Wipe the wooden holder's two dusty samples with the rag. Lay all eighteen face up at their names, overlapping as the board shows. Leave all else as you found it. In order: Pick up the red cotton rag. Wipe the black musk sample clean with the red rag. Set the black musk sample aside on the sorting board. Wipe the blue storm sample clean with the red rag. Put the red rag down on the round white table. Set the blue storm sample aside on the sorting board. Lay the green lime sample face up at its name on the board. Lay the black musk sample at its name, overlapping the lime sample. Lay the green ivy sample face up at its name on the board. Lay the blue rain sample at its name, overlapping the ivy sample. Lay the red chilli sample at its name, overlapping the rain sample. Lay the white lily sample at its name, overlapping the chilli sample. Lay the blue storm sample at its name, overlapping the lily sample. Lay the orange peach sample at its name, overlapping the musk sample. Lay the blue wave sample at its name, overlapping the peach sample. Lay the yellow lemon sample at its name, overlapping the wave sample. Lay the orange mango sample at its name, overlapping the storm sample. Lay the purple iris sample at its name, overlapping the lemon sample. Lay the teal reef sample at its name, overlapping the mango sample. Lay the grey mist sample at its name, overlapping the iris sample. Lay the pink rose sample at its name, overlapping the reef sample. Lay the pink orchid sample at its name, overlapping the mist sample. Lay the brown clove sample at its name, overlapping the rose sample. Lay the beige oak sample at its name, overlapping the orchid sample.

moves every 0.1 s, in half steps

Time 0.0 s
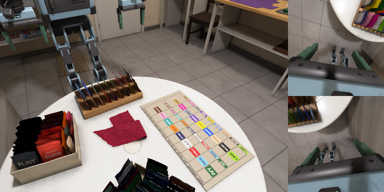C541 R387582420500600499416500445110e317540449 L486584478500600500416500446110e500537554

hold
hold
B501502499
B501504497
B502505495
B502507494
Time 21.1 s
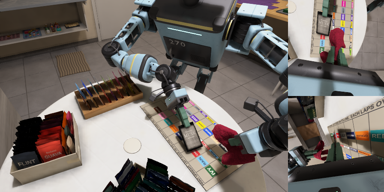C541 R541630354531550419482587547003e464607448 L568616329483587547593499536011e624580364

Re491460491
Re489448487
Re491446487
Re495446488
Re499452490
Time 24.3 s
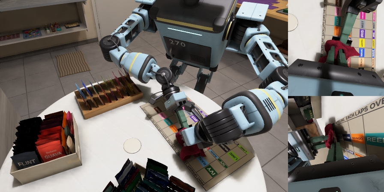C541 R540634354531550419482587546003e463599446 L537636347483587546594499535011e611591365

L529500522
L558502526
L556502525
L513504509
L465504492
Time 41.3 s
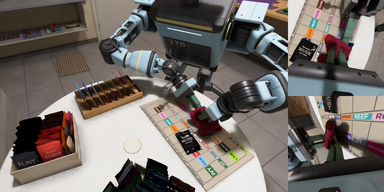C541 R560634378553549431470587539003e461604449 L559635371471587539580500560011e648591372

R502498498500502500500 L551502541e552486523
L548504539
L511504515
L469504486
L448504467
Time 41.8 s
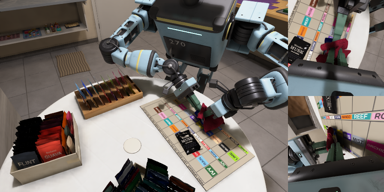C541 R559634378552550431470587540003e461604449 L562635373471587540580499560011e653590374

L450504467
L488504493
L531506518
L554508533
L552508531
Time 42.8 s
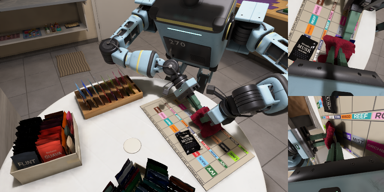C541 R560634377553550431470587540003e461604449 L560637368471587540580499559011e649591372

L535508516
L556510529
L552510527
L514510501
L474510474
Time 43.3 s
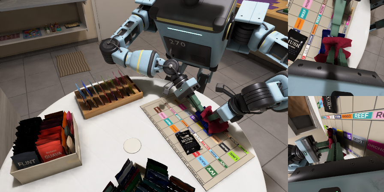C541 R560634377552550431470587540003e462604449 L568638371470587540580500560011e658590376

L455510457
L459510460
L495510486e494498496
L535510514e535490516
L558512528e554492527
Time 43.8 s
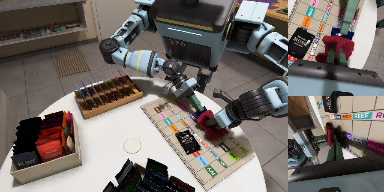C541 R560634377553550431470587540003e462604449 L565639366470587540580500560011e653591374

L554512527e550494527
L516512501e510500505
L476510473e469508484
L455510457e446512473
L457510461
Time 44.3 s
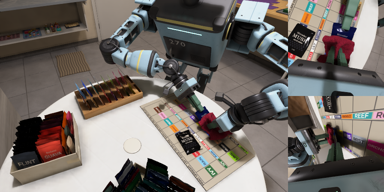C541 R560634377553550431470587540003e462604449 L565641363471587540580499560011e653591374

L493510490
L531508520
L552506535
L548506535
L509506509
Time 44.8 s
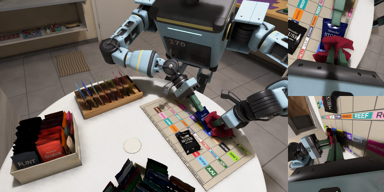C541 R560634377553550431470587540003e462604449 L573641368470587539580501560011e659591377

L471506480
L450506463
L454504463
L493498476e488494493
L531486488
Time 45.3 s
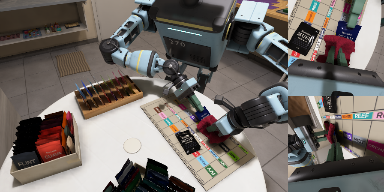C541 R560634377553549431470587540003e462604449 L566641360471587540580500560011e650592373

L541460483
L524434472
L497426454
L474430441
L455444427e424480467
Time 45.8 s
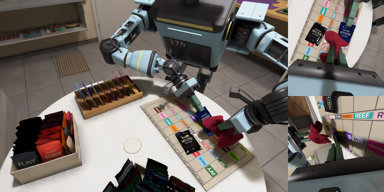C541 R560634377553549431470587540003e462604449 L567623349471587540580500560011e649587371

L445456419e410478467
L450466429
L461476446
L478488467
L491496485
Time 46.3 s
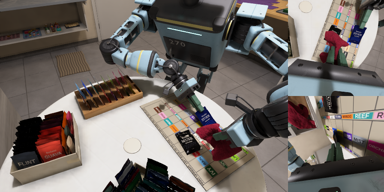C541 R560634377553549431470587540003e462604449 L557616334471587540580499560011e629583365

hold
hold
hold
hold
hold
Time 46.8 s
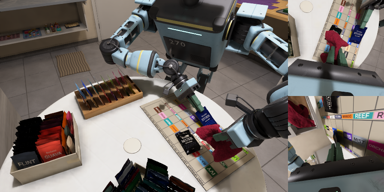C541 R560634377553550431470587540003e462604449 L557616334471587540580500560011e628582365

R500500500500500500525 L482500507500490496500
R500500500500500500540 L461500514499480490500
R500502500500500500540 L433500524499466482500
R500502500500500500528 L410498532497454476500e450484495
R500504500 L398498538495448476500e440478496
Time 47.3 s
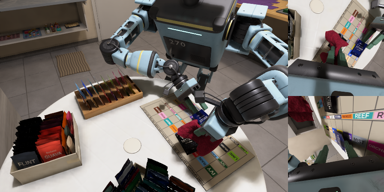C541 R560634377553550431470587540052e462604449 L540616340474592530559491580011e621581364

R498504502 L396498538495444478500e432476498
R495502508 L396500538495442480500
R487498517500500500494e485494509 L396498538495442482500
R481486523 L394498539493440484500
R478468527500500500494 L394498539493440486500
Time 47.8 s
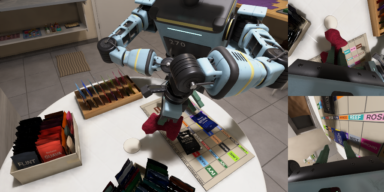C541 R557633381553550431470587540040e459603451 L511616350479597512507490599011e599575365

R485432519e476450503 L396498536493440488500
R488406507500498502494e481418491 L396498536491440491500
R471414510503492512500 L400500536490442493500
R445442519503486522494 L410508534490446497500
R416470529504476532500 L427522527492456498500
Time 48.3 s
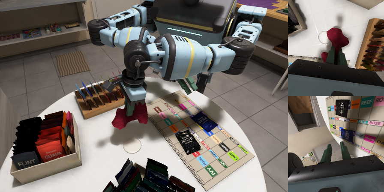C541 R547614386552557436457582538027e450582453 L485617360484599494455498589011e571571377

R396496536506470538494e450388565 L451542517494470500500e450512533
R394504537508468538500e460392569 L474558508498484500500e477522517
R400506536508468534497e468418566 L492566502e492530504
R402508534508468532500 L500568502
R398508534510466531500 L500566500
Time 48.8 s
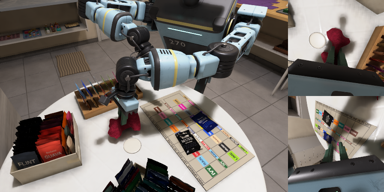C541 R518615395545577454423560524018e439559471 L480634361485598491446500584011e563577382

R394510539510462529500 L500560500
R390508541512458529500 L500544500
R386508543514454529500 L500526500498500500540
R384508543514452527500 L500512500498500500540
R380508543514452525500e486510533 L502504500500500500540
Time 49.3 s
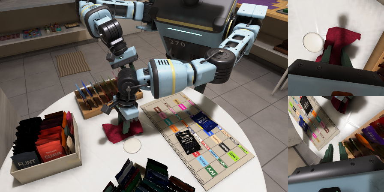C541 R487616406537591480407536493018e431563484 L480642361485598490447500585037e563583382

R380508543515452521500e491504523 L500500500500500500540
R382508543517452519500e495502514 L500498500500500500532
R386506543517452517500e497502510
R394508539517456513500e498504504 L500494500
R416506529515466509500e500502500 L500470500
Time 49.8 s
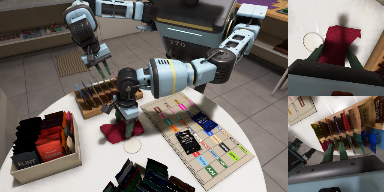C541 R457617417526596507413527458018e429564489 L480641361485598491447500585076e563583382

R441504522510476507500e502498496 L504442500502502500500
R469502512506488506500 L512418497504508502500
R488502505504496502500 L528414492506520504500e537456476
L555432485511540509500e571470454
L577454477515558515500
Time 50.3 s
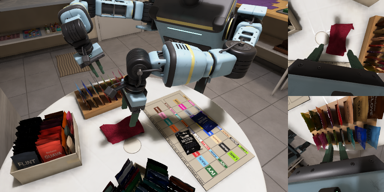C541 R451618419523596513417527452018e430563489 L489621359479598501467492594076e573574376

R500502498500500502500 L589466475517566519500
L589466476515566523500
L591466476514566527500
L591466476512564531500
L591464474510562535500e587520485
